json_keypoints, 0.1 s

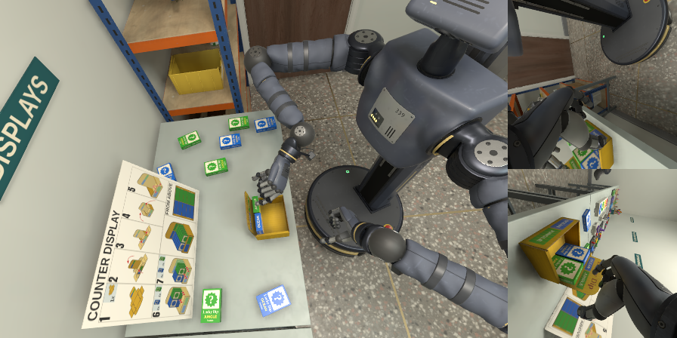R 535 -9 132, 82 -23 -52, 27 96 0, 49, tips 15 3 124, 15 90 126, 6 44 74, -10 40 66, -21 39 59. L 384 178 70, 64 -29 -71, 69 63 36, 43, tips 15 -7 124, 15 -86 126, 6 -43 74, -10 -40 66, -22 -39 59. Base. Camera 594 310 829, -10 -49 -87, -92 37 -11
{"right": {"points": [436.6, 18.3, 194.6, 525.8, -42.4, 132.0, 544.3, 23.6, 131.9], "thumb": [15.4, 3.4, 124.4], "index": [15.2, 90.3, 125.5], "middle": [6.2, 43.6, 74.0], "ring": [-10.0, 40.3, 66.0], "little": [-21.3, 39.0, 59.3]}, "left": {"points": [307.3, 213.3, 154.9, 405.8, 198.1, 81.1, 362.8, 158.5, 58.5], "thumb": [14.9, -7.1, 124.4], "index": [14.9, -86.1, 125.5], "middle": [6.0, -43.4, 74.1], "ring": [-9.8, -40.3, 65.9], "little": [-21.6, -39.4, 59.4]}, "base": [0.0, 0.0, 0.000]}

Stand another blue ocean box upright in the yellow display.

{"right": {"points": [450.1, -25.3, 218.1, 527.7, -82.2, 138.6, 545.8, -15.7, 138.4], "thumb": [15.5, 3.0, 124.4], "index": [15.2, 90.5, 125.5], "middle": [6.2, 43.7, 74.1], "ring": [-10.0, 40.4, 65.5], "little": [-21.0, 39.0, 59.3]}, "left": {"points": [307.2, 212.7, 155.2, 405.6, 197.6, 81.3, 362.8, 158.1, 58.7], "thumb": [14.9, -6.9, 124.3], "index": [15.0, -87.0, 125.5], "middle": [6.0, -43.2, 74.0], "ring": [-9.8, -40.3, 66.0], "little": [-21.5, -39.4, 59.4]}}
